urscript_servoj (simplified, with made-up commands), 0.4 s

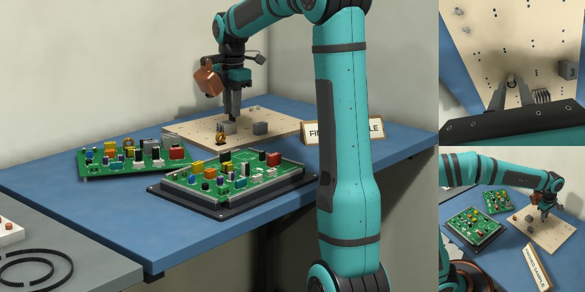R joints 29 5 106 0 69 -107, 609 -303 49, 0 0 -100, -98 21 0, 26. Base. Camera -585 1161 601, 61 -72 -33, -77 -64 -1
servoj([0.5067, 0.0850, 1.8510, 0.0045, 1.2048, -1.8642])
rq_move(195)
set_base([0.000, 0.000, 0.0000])

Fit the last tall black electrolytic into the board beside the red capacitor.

servoj([0.5070, 0.0899, 1.8639, 0.0047, 1.1860, -1.8646])
set_base([0.000, 0.000, 0.0001])
